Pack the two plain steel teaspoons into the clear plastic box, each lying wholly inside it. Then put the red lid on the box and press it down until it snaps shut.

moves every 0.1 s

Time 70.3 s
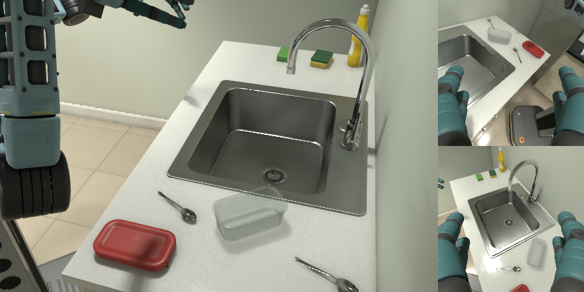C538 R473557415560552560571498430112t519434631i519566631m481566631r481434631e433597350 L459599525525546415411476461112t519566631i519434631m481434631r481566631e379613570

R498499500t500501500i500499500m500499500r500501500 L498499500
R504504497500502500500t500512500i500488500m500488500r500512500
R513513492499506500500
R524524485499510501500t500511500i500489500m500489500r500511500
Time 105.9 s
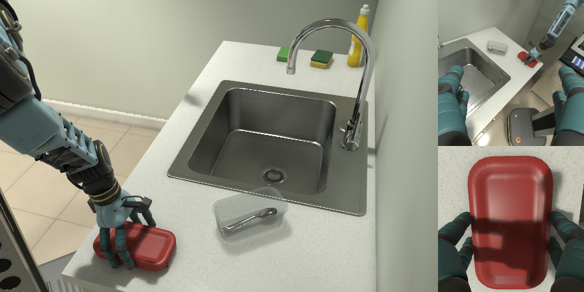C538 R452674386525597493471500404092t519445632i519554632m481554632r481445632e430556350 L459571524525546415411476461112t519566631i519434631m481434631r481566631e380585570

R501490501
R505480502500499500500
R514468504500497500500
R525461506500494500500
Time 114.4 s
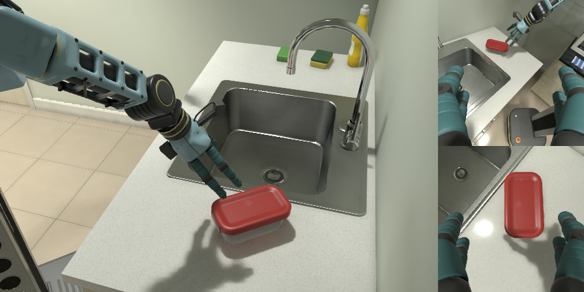C538 R497635402549585519537500407112t519434631i519566631m481566631r481434631e425539354 L459571524525546415411476461112t519566631i519434631m481434631r481566631e380585570

hold
hold
hold
hold
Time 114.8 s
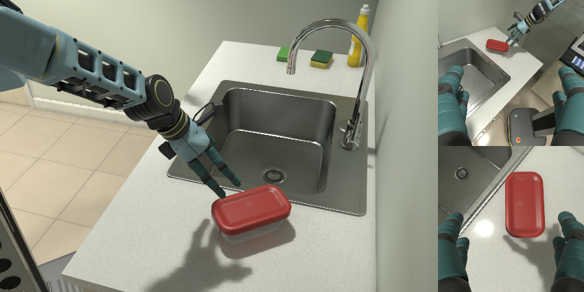C538 R497635403549585520537500407112t519434631i519566631m481566631r481434631e425538354 L459571524525546415411476461112t519566631i519434631m481434631r481566631e380585570

hold
hold
hold
hold
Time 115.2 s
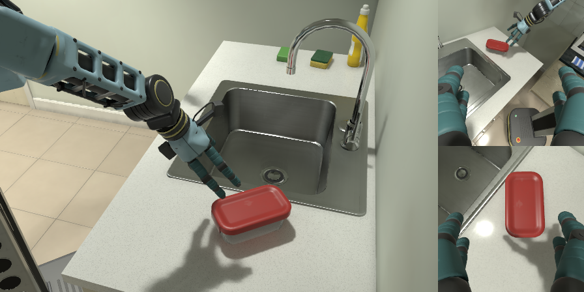C538 R497635403549585520537500407112t519434631i519566631m481566631r481434631e425538354 L459571524525546415411476461112t519566631i519434631m481434631r481566631e380585570

hold
hold
hold
hold
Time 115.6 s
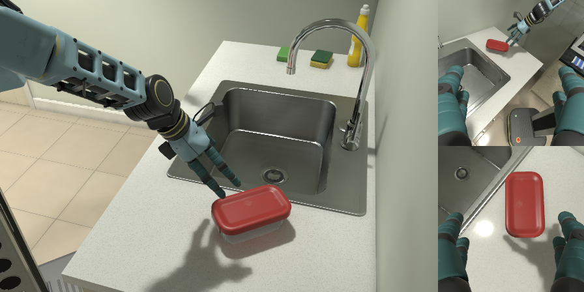C538 R497635403549585520537500407112t519434631i519566631m481566631r481434631e425538354 L459571524525546415411476461112t519566631i519434631m481434631r481566631e380585570

done
